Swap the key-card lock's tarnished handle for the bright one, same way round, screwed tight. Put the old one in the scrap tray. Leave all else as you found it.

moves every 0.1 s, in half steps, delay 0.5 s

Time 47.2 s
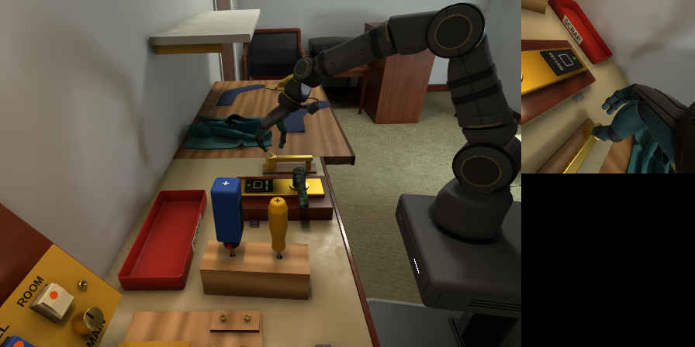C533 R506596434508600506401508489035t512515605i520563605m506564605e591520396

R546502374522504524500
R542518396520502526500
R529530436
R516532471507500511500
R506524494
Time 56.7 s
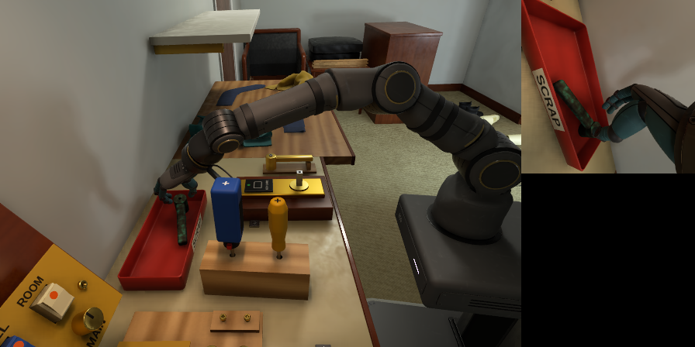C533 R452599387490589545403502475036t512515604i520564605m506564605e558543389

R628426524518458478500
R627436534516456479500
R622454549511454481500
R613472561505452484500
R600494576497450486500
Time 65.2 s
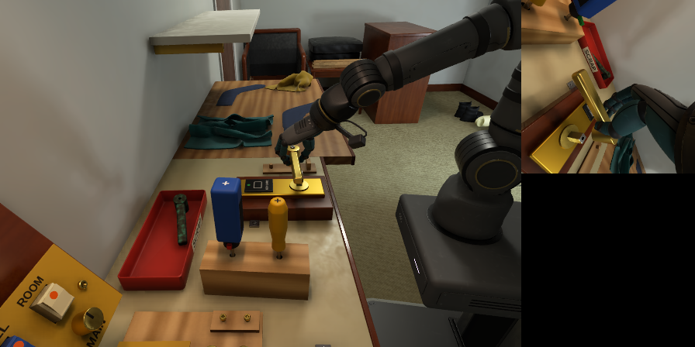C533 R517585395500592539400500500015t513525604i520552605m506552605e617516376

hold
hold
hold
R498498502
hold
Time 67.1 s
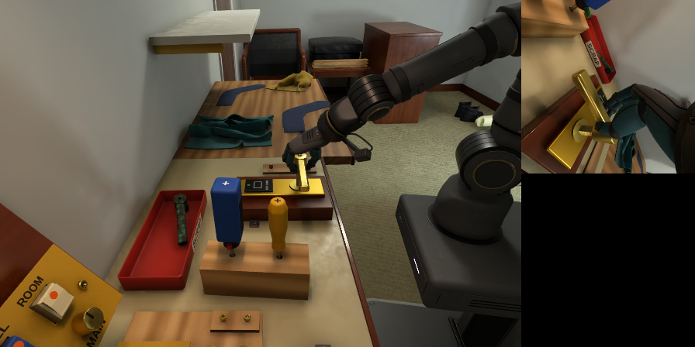C533 R519589395501591540400499504015t513525604i520552605m506552605e618516375

R500526500
R500524500
R500520502
R498516502
R500514500t502519494
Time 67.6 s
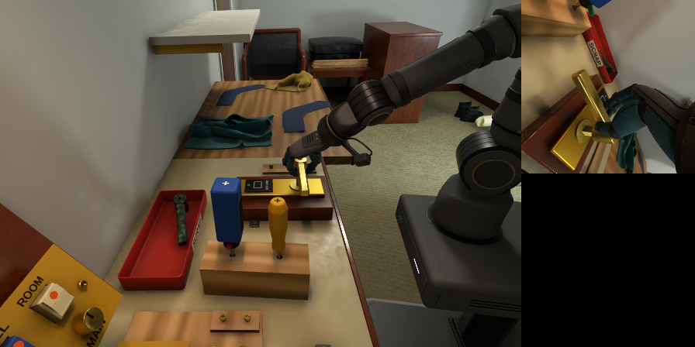C533 R519592395501591540400499504015t513525604i520552605m506552605e617516375

R500512500
R500512500
R498510500
hold
hold
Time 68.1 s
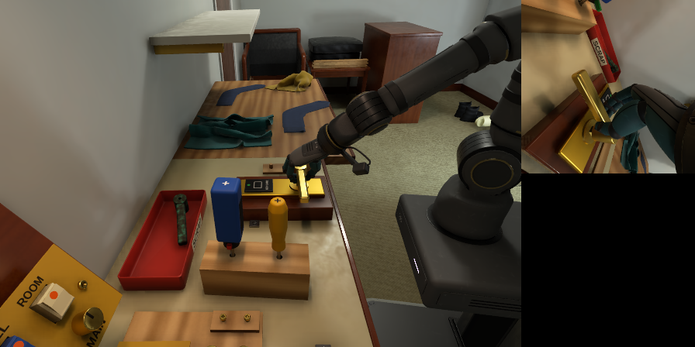C533 R519596395501591540400499504015t513525604i520552605m506552605e614515375

R500500502
hold
hold
hold
hold
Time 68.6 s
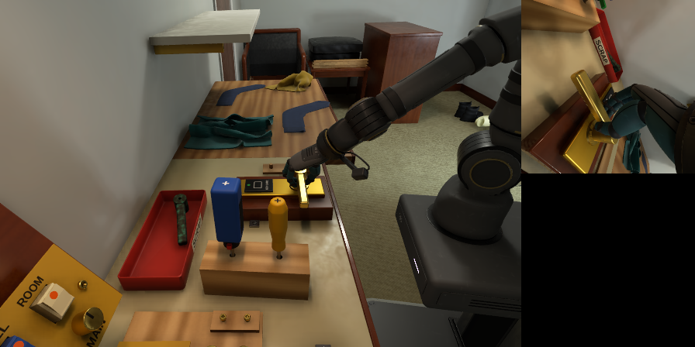C533 R519599395501591540400499504015t513524604i520552605m506552605e613515375

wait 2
R500502500t501510497i499495499m499495498
Rt501500500i500499500m500499500
Rt500499500i500501500m500501500
Rt500499500i500502500m500502500
R500502500t500498500i500502500m500502500
R498500500t500498500i500503500m500503500
R498490498t500492500i500508500m500509500
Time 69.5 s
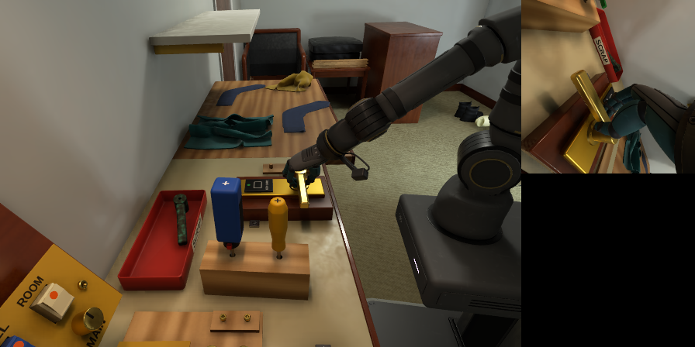C533 R519599395501591540400499504015t513524604i520552605m506552605e613515375

R498474496t500492500i500509500m500510500
R497448488498496500500i500508500
R495428482494492498500t500501500i500501500m500500499
R490428477484482497500t500497500i500504500m500503500
R482440477474474496500t500491500i500509500m500509500
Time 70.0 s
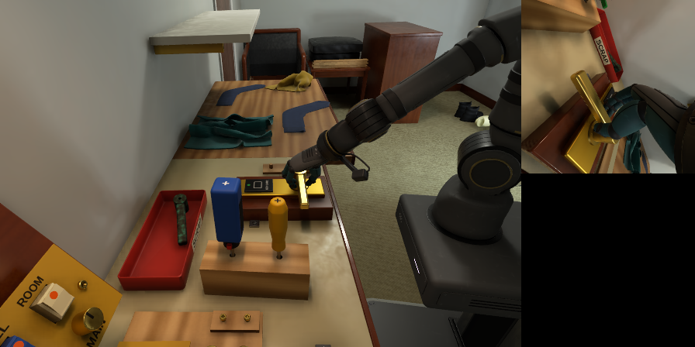C533 R519600395501591540400499504021t513521605i520555605m506555606e612515375

R476460478468466497500t500487500i500513500m500513500
R474474480466462497500
R473484482466462499500
R473488482466462499500
R470490480464462501500
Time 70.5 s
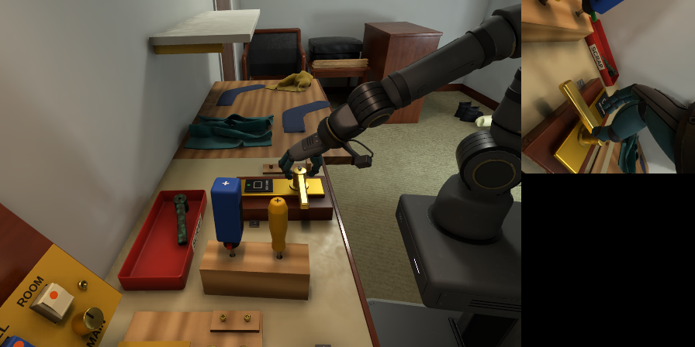C533 R519591392500592538400500501036t513515605i520564605m506564605e617516375

R468492478464462503500
R464496477465462509500
R460500473467462515500
R453508470470464522500
R449514468470466528500
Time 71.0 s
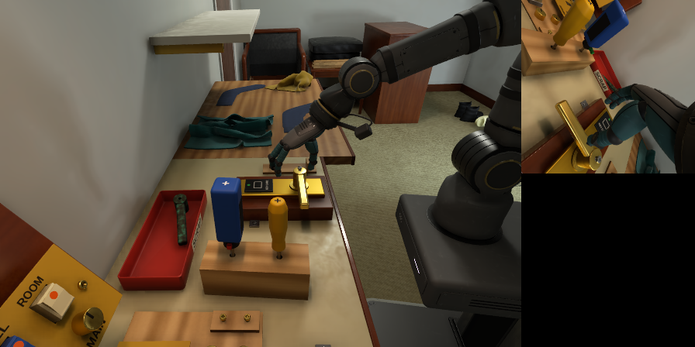C533 R514585387496599516403500478061t513503605i520576605m506576605e615515382

R447522466475472534500
R445528466477476540500
R449530468481482542500
R454530472483486539500
R464522479486490531500
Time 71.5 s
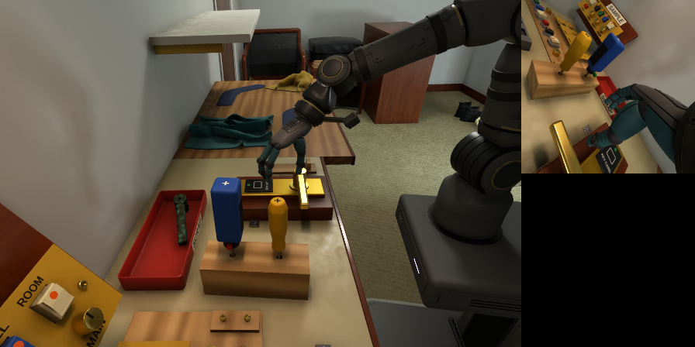C533 R507585382490599492412487455062t513502605i520576605m506576605e606515384

R473516486490494523500
hold
hold
hold
hold
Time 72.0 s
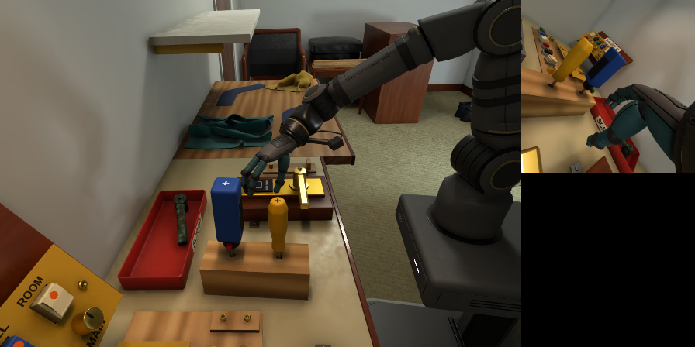C533 R497589374470592474426460446062t513502605i520577605m506576605e593518383

hold
hold
R500500500
hold
R500500498500498500500
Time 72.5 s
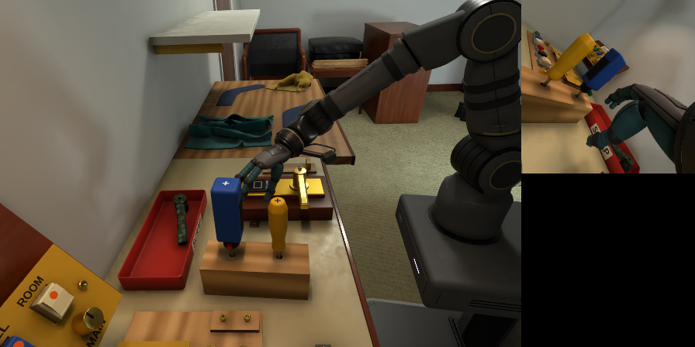C533 R493591372461587469432450446062t513502605i520576605m506576605e588519383

hold
R500500500
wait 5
R495510488
R488522477
R481534463
R476538456
R480532447
R485522443
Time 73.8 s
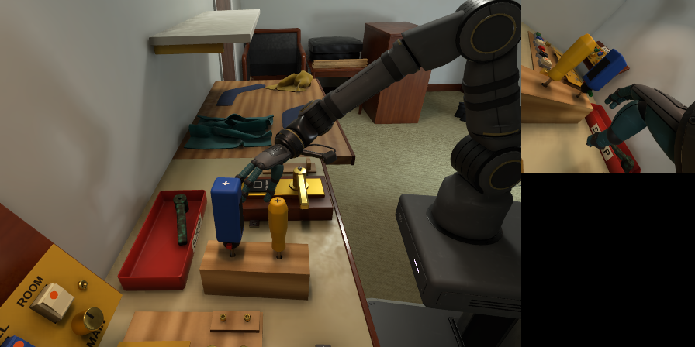C533 R493592372462587469433450445062t513502605i520576605m506576605e588519383

R493512456
hold
hold
R500500496500500500500
hold
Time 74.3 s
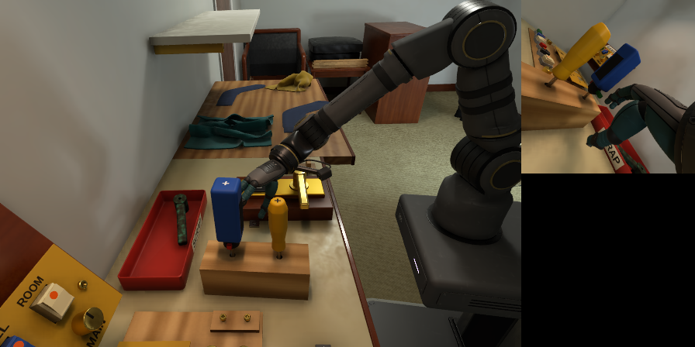C533 R490597364462587469433450445062t513502605i520576605m506576605e583521382

hold
hold
hold
hold
R498498502
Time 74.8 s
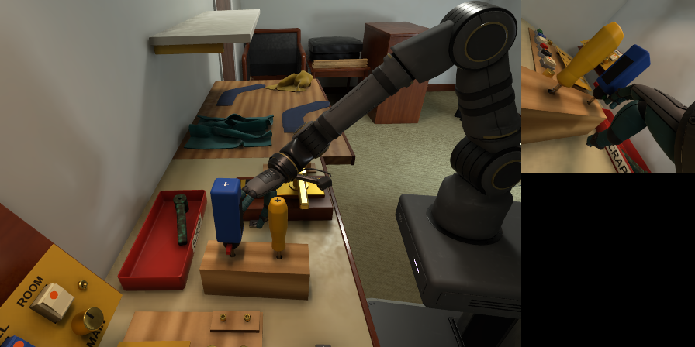C533 R489599360462587469433450445061t513502605i520576605m506576605e583522380

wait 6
R501500512
R504496524t500499500i500501500m500501500
R513478533506494502500
R523454534512486503500
R532428526523476506500
R539410515529470508500
R543400505533466507500
R542396495533464507500
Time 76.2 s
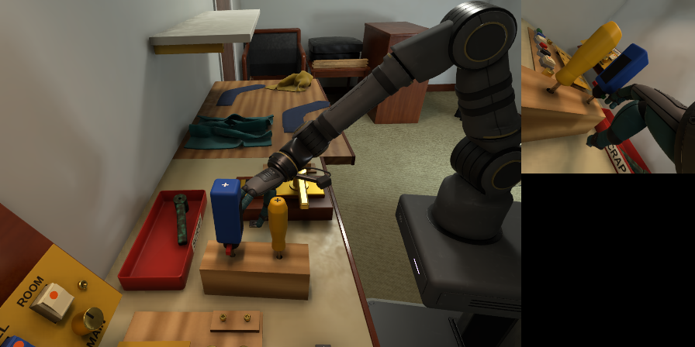C533 R489598361461587469432450445062t513502605i520577605m506577605e583522381

R536400479535464507500
R527408460535464507500
R515422431535464507500
R499436410535466507500
R484456399535466507500
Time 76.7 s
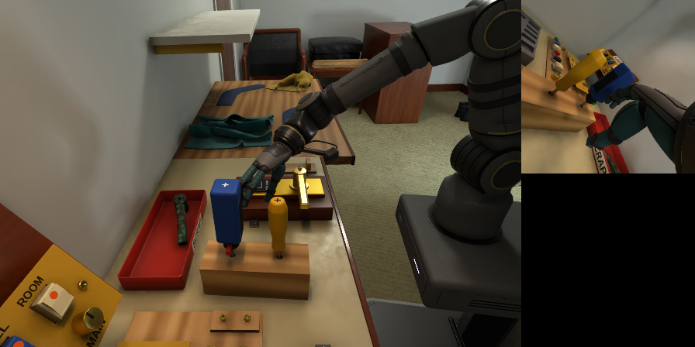C533 R496584365462589476445458428063t513501605i520577605m506577605e595517382

R472474406537466509500
R461496435537466509500
R451516464535468507500
R439532489529474506500
R430540502522480504500t500502500i500498500m500497500
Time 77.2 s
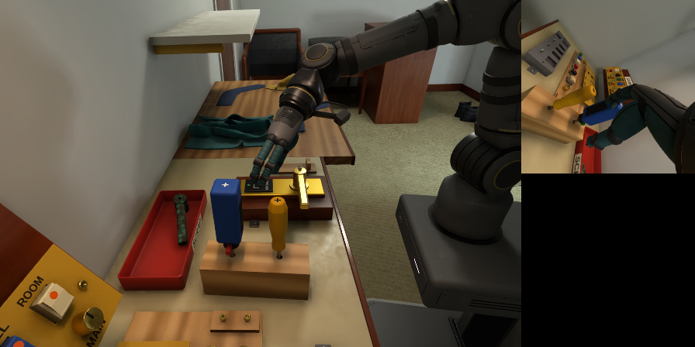C533 R500569357462592487464473411063t513501605i520577605m506577605e600516382

R436538507t500504500i500496500m500495500
R450530508i500496500
R470518504t500504500i500496500m500495500
Rt500504500i500496500m500495500
Rt500504500i500495500m500495500
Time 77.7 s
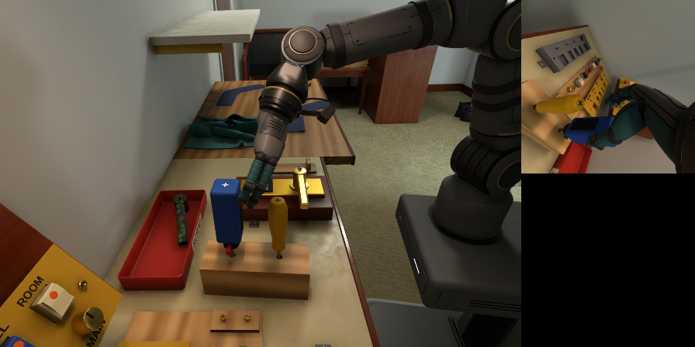C533 R493568345459591501486494401063t513501605i520577605m506577605e590519378

R498500502t500504500i500495500m500495500
Rt500504500i500495500m500495500
Rt500504500i500495500m500495500
Rt500504500i500495500m500495500
Rt500504500i500495500m500498500
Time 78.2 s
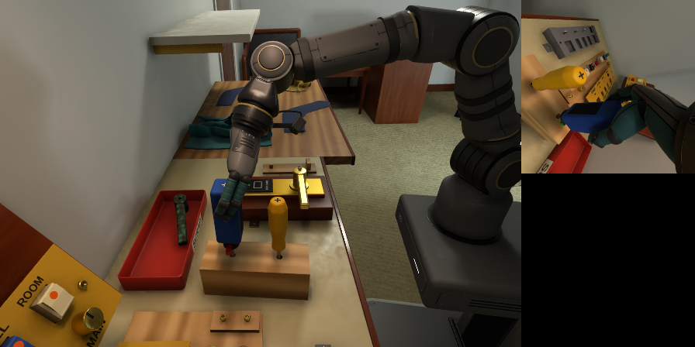C533 R483574346458591504491500400052t513506605i520572605m506570605e580523376

Rt500499500i500495500m500501500
Rt500507499i500497499m500496499
Rt501522496i499490498m499489497
Rt503535489i498484495m499483494
R500498502t503537487i498482495m499482493
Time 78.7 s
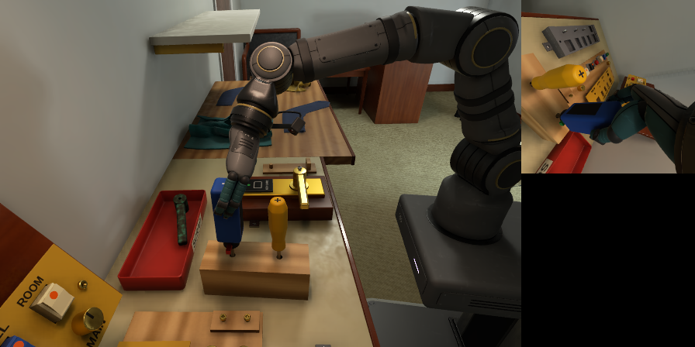C533 R483574346458591504491500400040t513511605i520564605m506564605e580523376

R500486502t504538487i498480495m499481493
R500470502
R500440502i498480494
R502412504t503538486
R507388511500500502500
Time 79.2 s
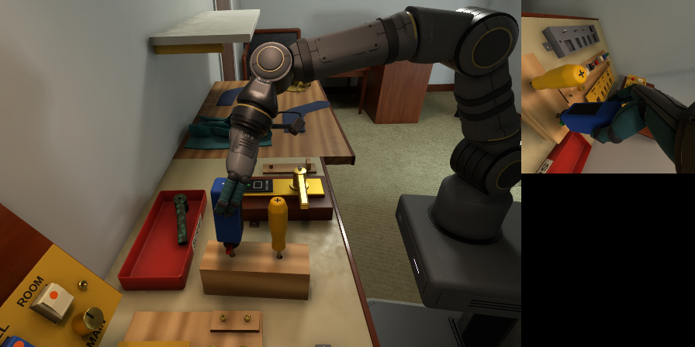C533 R483574346458591504491500400036t513514604i520562605m505562605e580523376

R516382525500502502500
R533396558498506504500
R551420590498510506500
R565438615499512508500
R572450625499514510500
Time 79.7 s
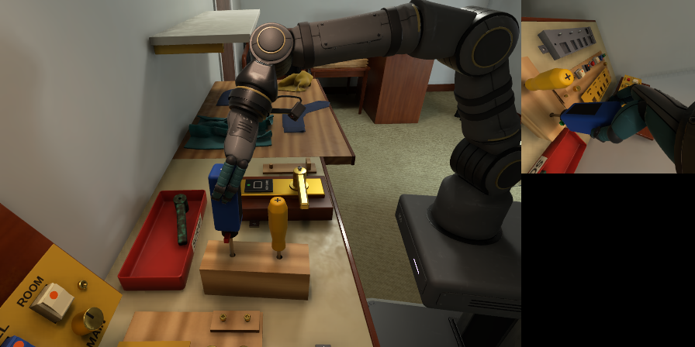C533 R483565346458591504491500400036t514513605i520561605m505561605e580523376

R574454629499514508500
R574456629498514506500
R574456629500514504500
R576458628500512502500
R578462626500512496500
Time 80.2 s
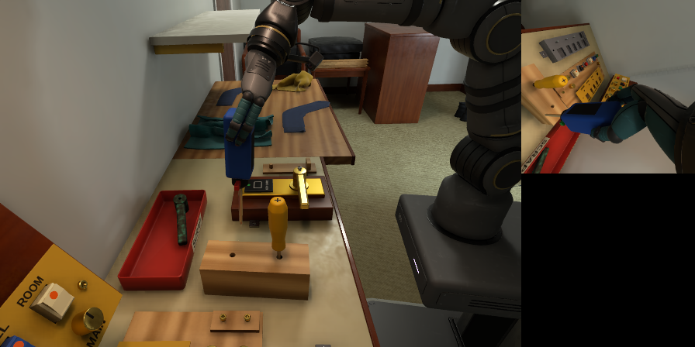C533 R491548359455589505486499401036t514513605i520561605m505561605e588519379

R580466626499512492500
R577474616501510486500
R570482603501508484500t502538486
R552502574
R532520546
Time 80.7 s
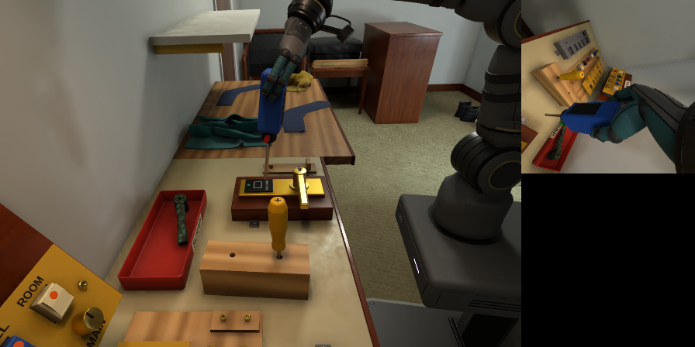C533 R506539386452587509477498403036t514513605i520561605m505561605e604515384

R514528521500502496500
R505528508
hold
R500510500500500498500
R500502500
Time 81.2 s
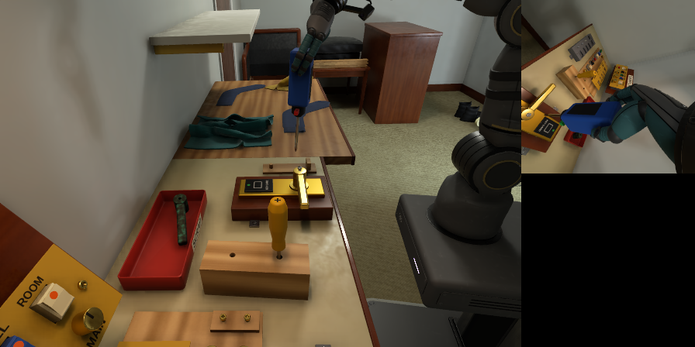C533 R519537404459590512472499404036t513513605i520561605m505561605e606515385

hold
hold
R500510496502500498500
R501524492
R501530492
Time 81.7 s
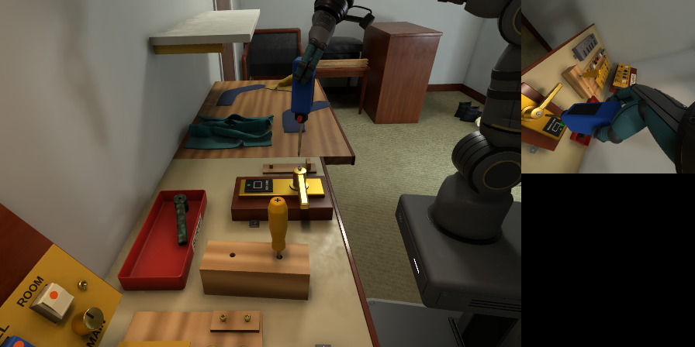C533 R520541406460591512471500404036t513513605i520561605m505561605e607515385

R502528496
R500520498
R500512500
R500506500
Rt501538486
hold
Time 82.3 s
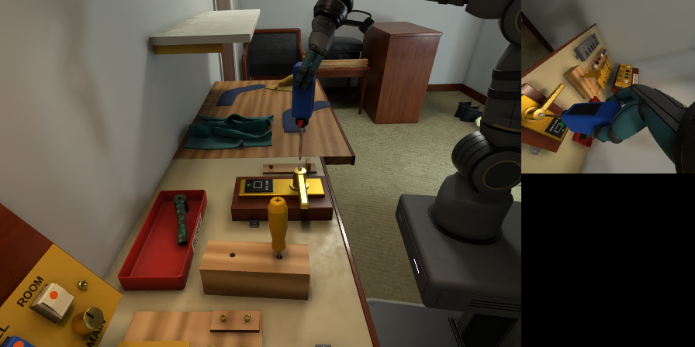C533 R520544405461591512471501404036t513513605i520561605m505561605e608515385

hold
hold
hold
hold
R500500498
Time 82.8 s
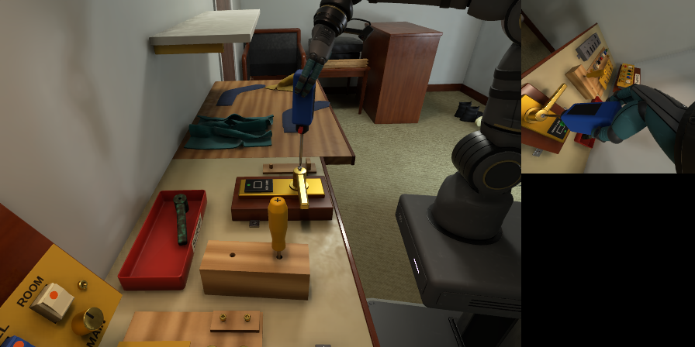C533 R520547404461591512471501404036t513513605i520561605m505561605e609515385

R500502496
R500504496
R500506498t505538486
R498508500
R498510500
R498510500
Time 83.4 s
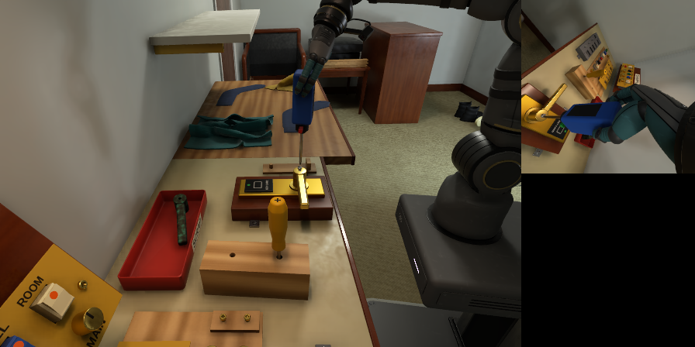C533 R520547404461591512471501404035t511513605i520561605m505562605e609515385

R500508500
hold
hold
hold
hold
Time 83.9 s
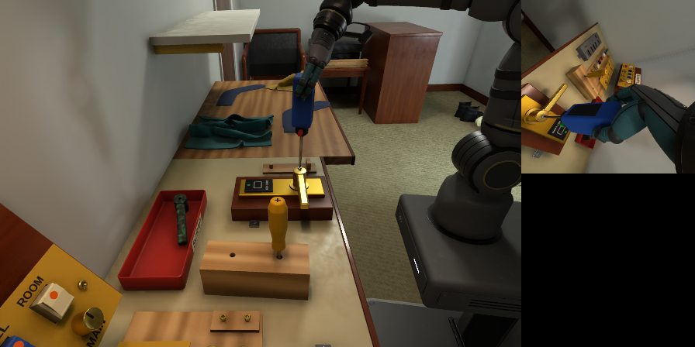C533 R520549404461591512471501404035t512513605i520561605m505562605e610515385

hold
hold
hold
R498508502
hold
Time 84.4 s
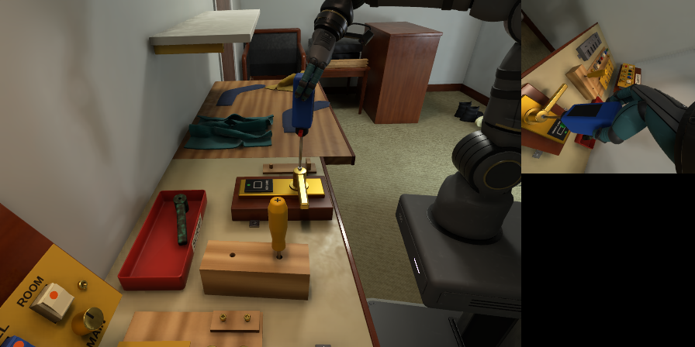C533 R520549403461591512471501404035t510513605i519561605m505562605e610515385

Rt507538486
hold
hold
R498508502
hold
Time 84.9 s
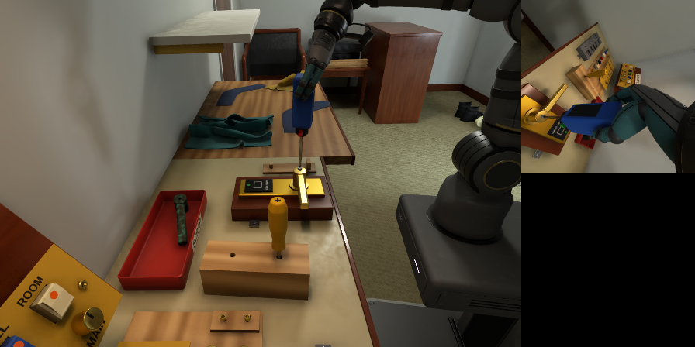C533 R520549403461591512471501404035t510513604i519561605m505562605e610515385

hold
hold
R498508502
hold
hold
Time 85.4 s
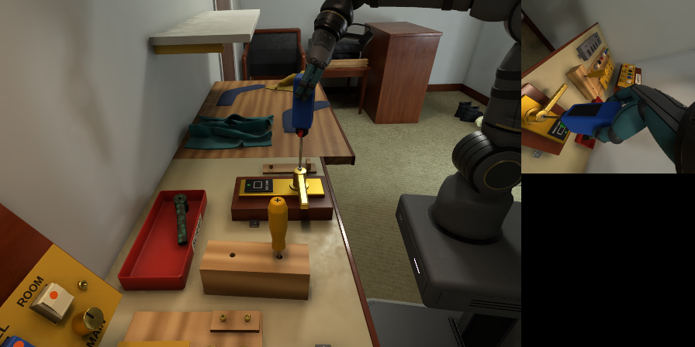C533 R520549403461591512471501404035t511513605i519561605m505562605e610515385

R498508502
hold
hold
hold
hold
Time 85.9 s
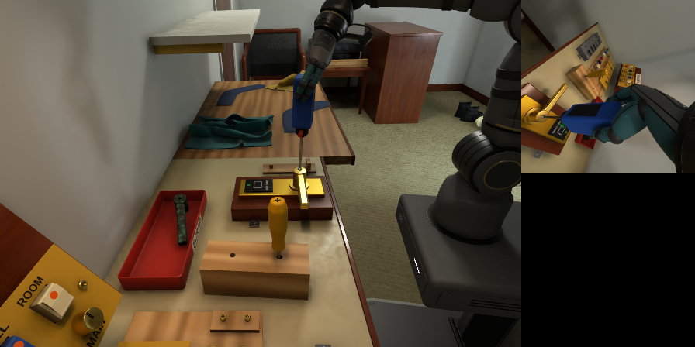C533 R520549404461591512471501404035t511513605i519561605m505562605e610515385

hold
R498508502
hold
hold
hold
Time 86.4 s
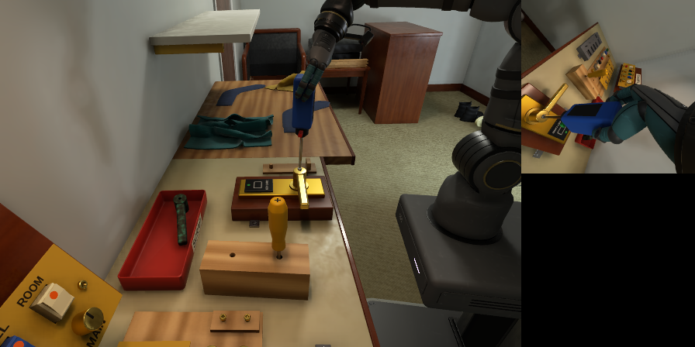C533 R520549404461591512471501404035t511513605i519561605m505562605e610515385

hold
Rt507538486
hold
hold
hold
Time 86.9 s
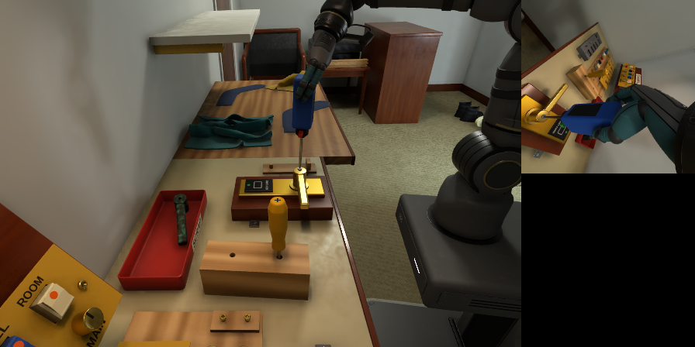C533 R520549404461591512471501404035t512513605i519561605m505562605e610515385

hold
hold
hold
R498508500
hold
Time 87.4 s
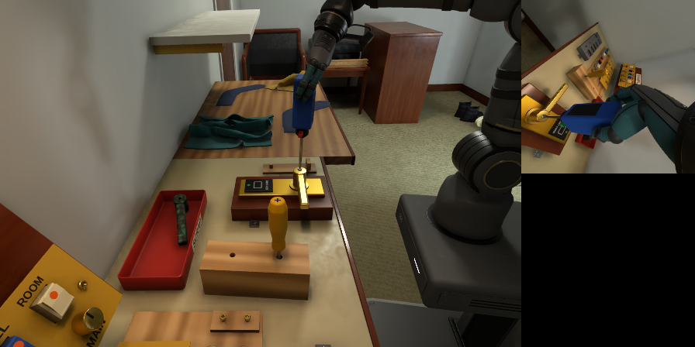C533 R520549404461591512471501404035t513513605i519561605m505561605e610515385

hold
hold
R496508502
hold
hold
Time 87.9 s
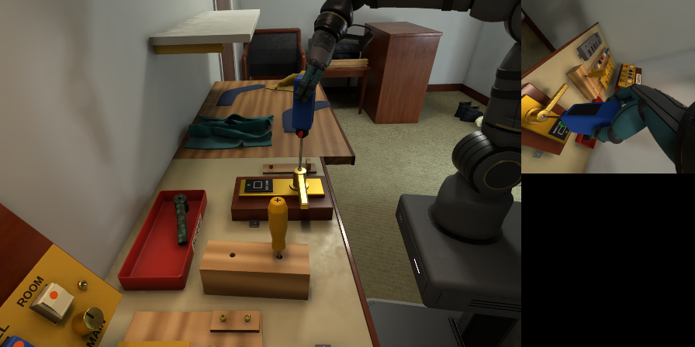C533 R520549404461591513471501404035t513513605i519561605m505561605e610515385

hold
hold
hold
hold
hold
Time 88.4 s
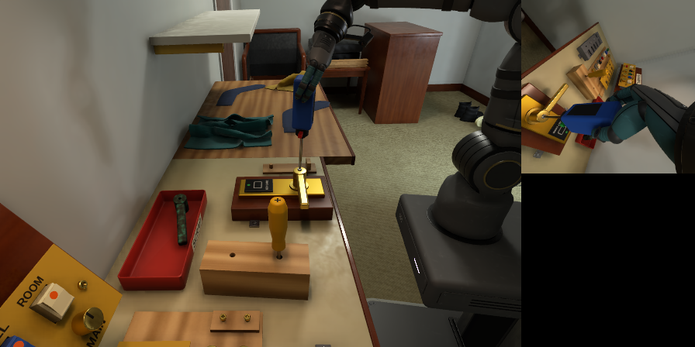C533 R520550404461591513471501404035t513513605i519561605m505561605e610515385

R498508502
R498510502
hold
hold
hold
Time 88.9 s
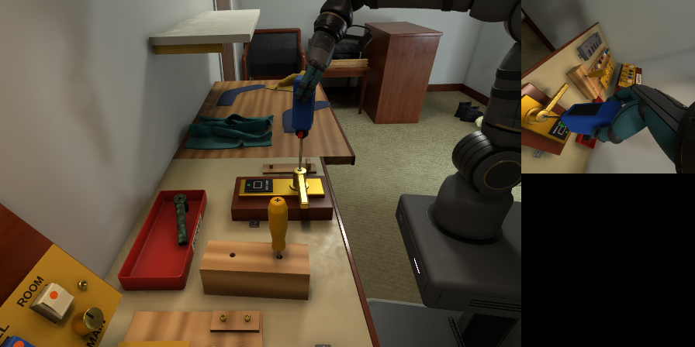C533 R520550404461591513471501404035t513513605i519561605m505561605e610515385

R498508500
hold
hold
hold
hold
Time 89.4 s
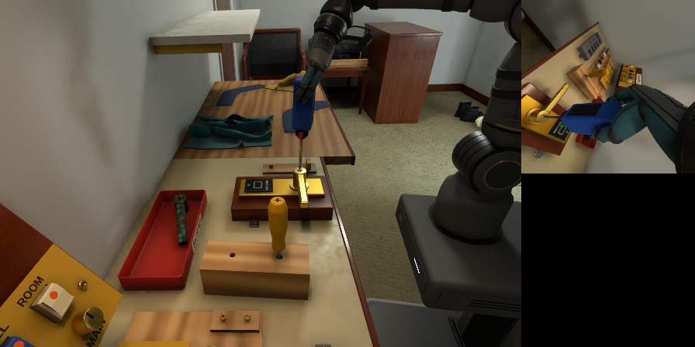C533 R520550404461591512472501404035t512513605i519561605m505562605e610515385

R498508504
R498508504t511538486
Rt514538486m499480493
hold
Rt517538486
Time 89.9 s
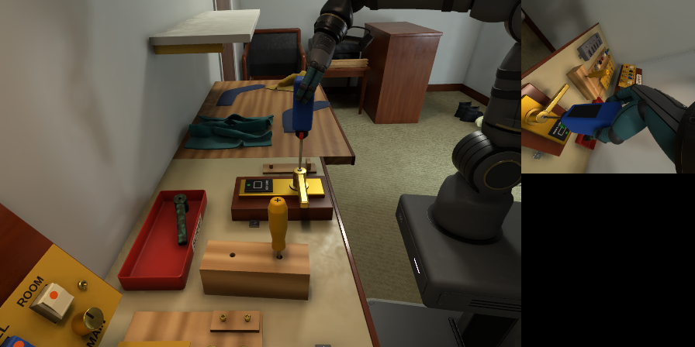C533 R520550403461591512472501404035t509513604i520560605m505562605e610515385

hold
Rt518539485i497482495
hold
hold
R498510506
R498512506t519539485
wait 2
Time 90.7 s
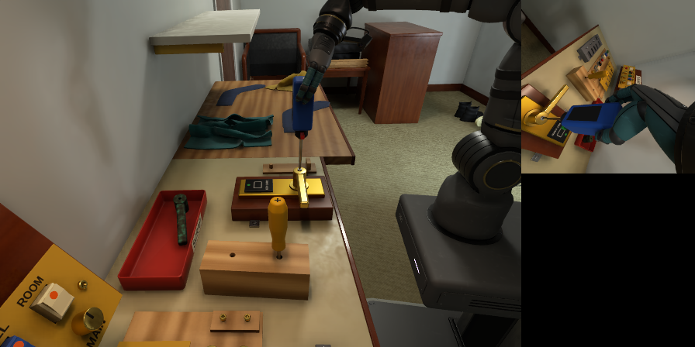C533 R520550403461591511473500404035t506513604i520560605m506563605e610515385

Rt520540484
hold
hold
R496512504502506498500
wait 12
R496508506502494498500
R498502506502484498500
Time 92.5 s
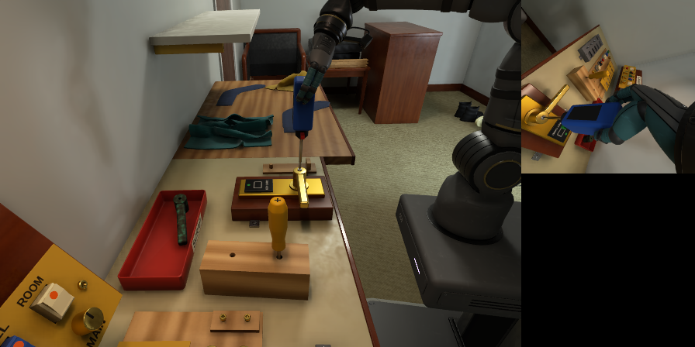C533 R520550403460591511474500404035t508513604i520560605m506562604e610515385

R499498508502478498500
R499496508500476498500t518540483i497481494m498479493
R500494506500476500500
R500492506500476500500
R500490504500476500500t515539484m499481493
R500488504498478500500
R502486504498478500500
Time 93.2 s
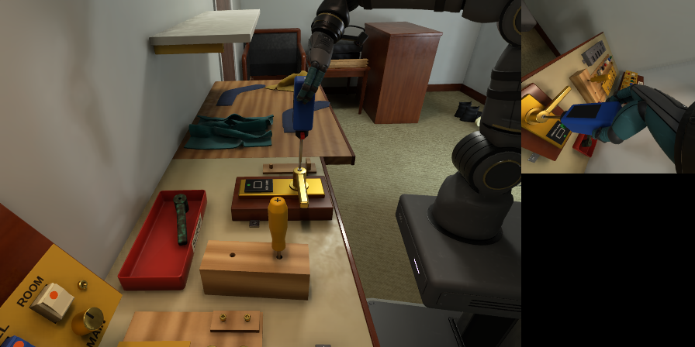C533 R520550403460591508483501401036t512513605i519561605m506562605e607515385

R502484504498478500500t509539485
R504480502498478500500
R504478502498480500500t504538485
R504470502498484500500
R506464500498488500500t493537486i501480494
